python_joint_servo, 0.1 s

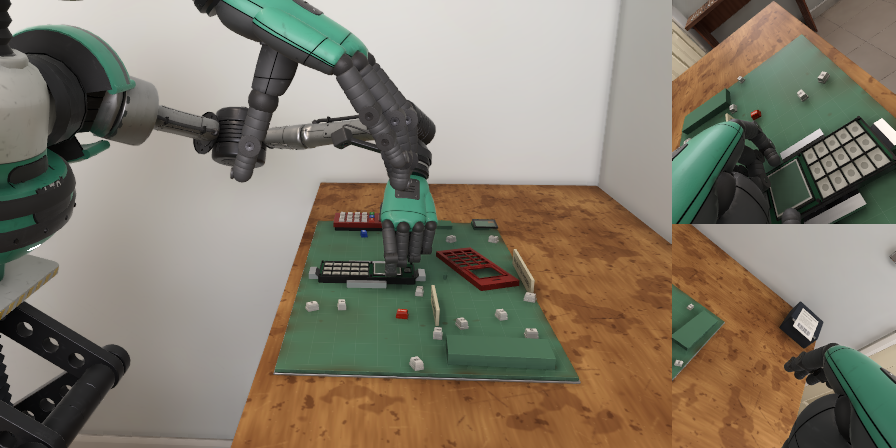R joints 6 121 34 119 102 -66 46, 496 -249 255, 0 0 -100, 100 0 0, 96, tips 15 -12 123, 21 106 124, 4 106 125, -13 107 122, -28 104 102. L joints 76 41 -55 82 100 -83 -54, 558 140 16, -8 0 -100, -1 100 0, 28, tips 16 -17 107, 17 -76 108, 6 -43 73, -10 -40 64, -22 -39 58. Torso joints 150. Base. Camera 540 -726 365, -6 95 -31, 100 7 0
right.servo_j([0.098, 2.114, 0.587, 2.070, 1.778, -1.151, 0.809])
right.gripper.move(0.096)
right.move_thumb(0.015, -0.012, 0.123)
right.move_index(0.021, 0.106, 0.124)
right.move_middle(0.004, 0.106, 0.125)
right.move_ring(-0.013, 0.107, 0.122)
right.move_little(-0.028, 0.104, 0.102)
left.servo_j([1.330, 0.713, -0.965, 1.424, 1.740, -1.456, -0.951])
left.gripper.move(0.028)
left.move_thumb(0.016, -0.017, 0.107)
left.move_index(0.017, -0.076, 0.108)
left.move_middle(0.006, -0.043, 0.073)
left.move_ring(-0.010, -0.040, 0.064)
left.move_little(-0.022, -0.039, 0.058)
torso.move(0.150)
base.move(0.000, 0.000, 0.000)

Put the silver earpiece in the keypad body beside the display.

left.servo_j([1.334, 0.715, -0.963, 1.426, 1.742, -1.460, -0.947])
left.gripper.move(0.027)
left.move_index(0.017, -0.075, 0.108)
left.move_middle(0.006, -0.044, 0.073)
left.move_ring(-0.010, -0.040, 0.065)
left.move_little(-0.021, -0.039, 0.059)
